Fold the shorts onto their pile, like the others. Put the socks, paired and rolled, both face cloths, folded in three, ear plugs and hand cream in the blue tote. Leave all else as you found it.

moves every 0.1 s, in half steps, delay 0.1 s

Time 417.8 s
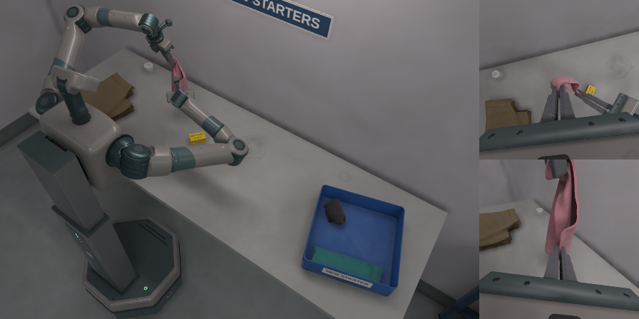C551 R432830621488558581599499515004e500816512 L423795635523594525573500432006e325739637

R510494479490498499500 L501504496499542501500
R511494477492496500500 L501502496497544500500
R510492476492496500500 L501504493497544503490e491520508
R510492476492496500500 L501504493499544501500
R510492476490496499500 L501504493499542501500
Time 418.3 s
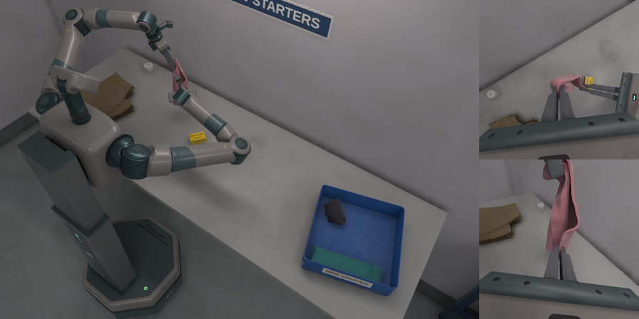C551 R435829616487563577599500517004e503812509 L424796635528595516549500413005e322744640

R510492476489496497500 L501504496499542501500
R512492475489496497500 L501504496500542503500
R512492475487496496500 L501504496500542503500
R510490473486496497500 L503504494500542503500
R510488473484496496500 L503504494500542503500
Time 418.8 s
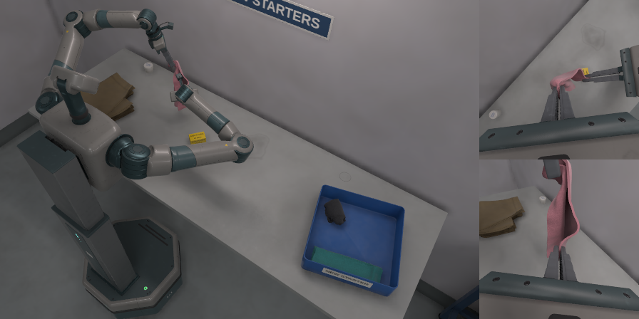C551 R437828612486569571598500520004e505807508 L424797634530595507522500402005e321748641

R510486473484496496500 L503506494501544504500
R512486472484494496500 L501506496501544504500e516510502
R512484472486494497500 L503506494501544504500
R513482470486496497500 L503506494500542503500
R513482470486496497500 L503506494500542503500
